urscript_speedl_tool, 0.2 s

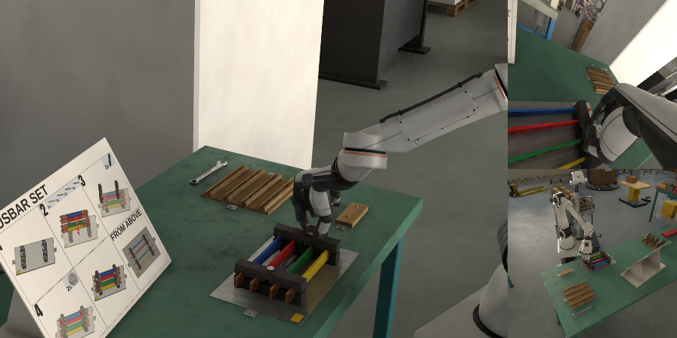R 155 852 1576, -3 100 5, -41 -6 91, 0, tips 24 52 154, 26 80 157, 9 62 99, -14 57 88, -30 56 79. Base. Camera 1772, 2 41 91, 100 -4 0

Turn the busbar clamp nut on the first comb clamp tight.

speedl(in_tool([-0.004, -0.009, -0.002, -0.01, -0.12, 1.55]), a=5)
rq_move(255)
set_thumb([0.000, 0.000, 0.000])
set_index([0.000, 0.000, 0.000])
set_middle([0.000, 0.005, -0.008])
set_ring([0.000, 0.005, -0.005])
set_little([0.000, 0.008, -0.008])
set_base([0.000, 0.000, 0.00])
